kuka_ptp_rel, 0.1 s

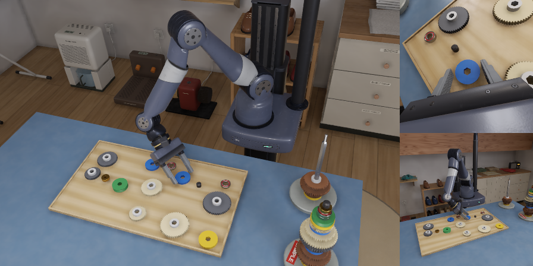R joints 45 48 97 48 63 38, 426 -160 26, 32 63 -71, 89 -45 0, 63. Torso joints 468. Base. Camera 1192 248 1017, -67 -29 -68, -34 94 -6

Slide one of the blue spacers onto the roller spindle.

PTP_REL {A1 0.02, A2 0.08, A3 -0.03, A4 0.00, A5 -0.02, A6 -0.04}
